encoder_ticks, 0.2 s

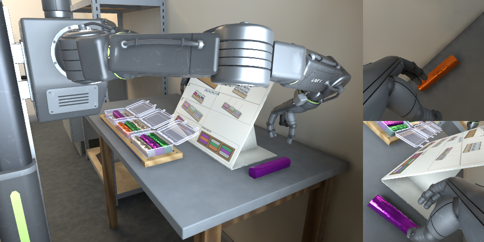R joints 95 58 -108 70 135 -74 -88, 533 -333 114, 0 0 -100, 0 100 0, 41, tips 13 12 105, 20 65 106, 5 66 106, -8 33 56, -18 33 50. L joints 106 51 -123 91 70 -42 52, 619 279 112, 0 0 -100, -100 3 0, 54, tips 13 -6 105, 20 -73 105, 5 -72 105, -8 -34 56, -18 -33 50. Torso joints 682. Base. Camera -49 -793 391, 48 82 -32, 86 -51 -1
3131,2707,817,2845,3587,1208,1042,41,13,12,105,20,65,106,5,66,106,-8,33,56,-18,33,50,3256,2624,648,3085,2847,1573,2636,54,13,-6,105,20,-73,105,5,-72,105,-8,-34,56,-18,-33,50,682,0,0,2048

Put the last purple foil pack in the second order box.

3103,2715,817,2844,3587,1224,1019,41,13,12,105,20,65,106,5,66,106,-8,33,56,-18,33,50,3239,2595,660,3013,2903,1588,2568,54,13,-6,105,20,-72,105,5,-72,105,-8,-34,56,-17,-33,50,682,0,0,2048
